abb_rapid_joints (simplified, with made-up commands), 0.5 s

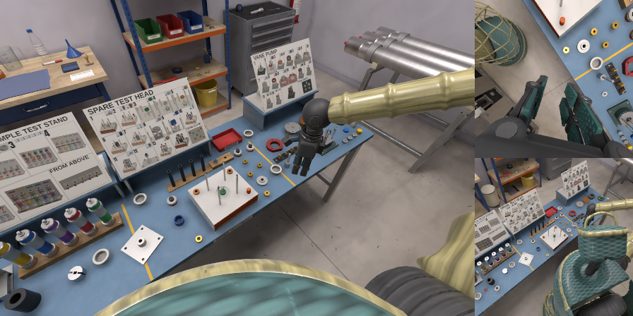R joints 137 65 23 127 -88 -62 -6, 550 -383 277, 0 0 -100, 84 -54 0, 35. Torso joints 838. Head -16 48. Camera 125 -24 885, 64 -19 -74, -28 -96 0
MoveAbsJ [137.2,64.9,23.4,127.1,-87.9,-61.5,-6.4], v10, fine, tool0;
g_MoveTo 34.6;
Set_torso [838.4];
Set_head [-16.3,48.0];

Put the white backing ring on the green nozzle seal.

MoveAbsJ [136.9,64.1,23.6,127.0,-87.8,-61.5,-6.0], v150, fine, tool0;
